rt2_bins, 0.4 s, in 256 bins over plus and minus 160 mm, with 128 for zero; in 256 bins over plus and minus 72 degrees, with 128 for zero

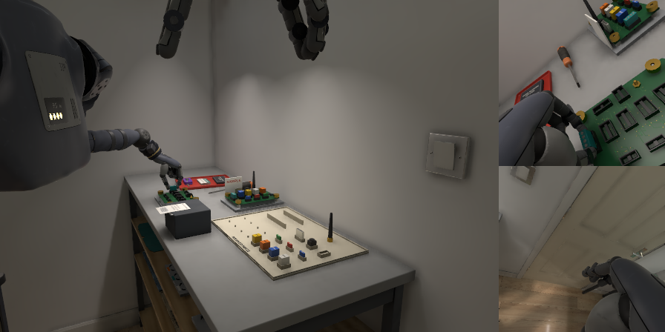R 399 -271 453, 0 0 -100, 100 0 0, 96, tips 15 -12 123, 21 106 124, 4 106 125, -13 107 122, -28 104 102. L 171 725 54, 1 1 -100, -92 -38 -1, 9, tips 16 -31 124, 16 -65 125, 7 -45 63, -10 -43 56, -22 -42 50. Base. Camera 390 -574 414, 6 97 -21, 100 -6 0

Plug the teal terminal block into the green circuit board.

0 128 128 128 128 128 128 0 128 128 128 128 128 128 128 128 128 128 128 128 128 128 128 125 128 117 128 128 128 255 127 128 128 128 128 128 128 128 128 128 128 128 128 128 128 128 128 128
